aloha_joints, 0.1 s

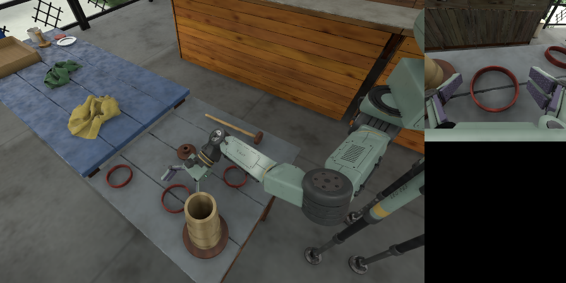R joints -64 101 108 109 146 84 -114, 814 275 48, 52 69 -50, 82 -57 6, 120. Torso joints 557. Base. Camera 583 559 736, 18 -61 -77, -97 -25 -4
[-1.124, 1.755, 1.881, 1.901, 2.542, 1.469, -1.992, 1.00, 0.557, 0.000, 0.000, 0.000]

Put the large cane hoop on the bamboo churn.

[-1.119, 1.730, 1.904, 1.881, 2.572, 1.455, -2.000, 1.00, 0.557, 0.000, 0.000, 0.000]
